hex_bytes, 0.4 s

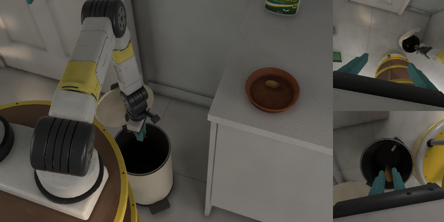R -168 1452 846, 0 100 0, -29 0 -96, 21. L -478 830 953, 0 100 0, 94 0 -35, 110. Camera 1936, -4 84 55, 100 5 0

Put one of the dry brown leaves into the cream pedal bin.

74A7F9C83800800800D3A800800800800800800000
